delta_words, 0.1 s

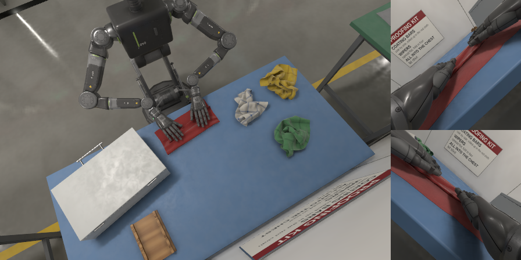R -205 1202 489, 30 90 -32, 61 -44 -66, 30, tips 58 103 75, 27 143 98, 5 153 102, -17 145 98, -40 122 85. L -60 1202 574, 9 90 -43, -21 44 87, 28, tips 55 -104 74, 26 -140 101, 4 -153 102, -17 -145 98, -40 -123 85. Base. Camera 2019, -6 92 38, 100 6 0

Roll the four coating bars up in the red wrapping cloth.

R right 1 down 6 tipaway 0 close 1t497501500i500502497m500500500r500500500l500500500 L down 8 near 1 tipaway 0 open 1t500500500i501497497r500500500 B500500500
